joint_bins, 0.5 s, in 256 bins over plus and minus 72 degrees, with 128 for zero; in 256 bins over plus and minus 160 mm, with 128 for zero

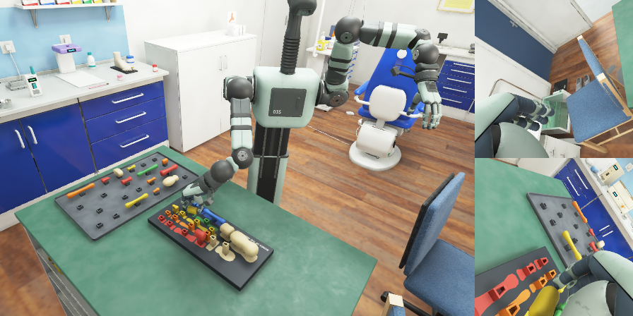R joints 113 1 2 69 56 -45 74, 531 -363 121, 1 0 -100, -41 -91 0, 19, tips 12 18 105, 13 61 105, 6 38 53, -8 36 47. L joints 158 -16 -69 106 -70 -25 1, 436 353 428, 0 0 -100, -100 0 0, 81, tips 13 10 103, 18 -89 104, 3 -89 105, -11 -90 102. Torso joints 829. Base. Camera 1260 -281 796, -84 7 -54, 5 100 5

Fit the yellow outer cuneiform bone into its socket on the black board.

101 111 109 85 134 82 141 10 128 128 128 128 128 128 128 128 128 128 128 128 128 128 128 128 128 128 128 255 128 128 128 128 128 128 128 128 128 128 128 128 128 128 128 128
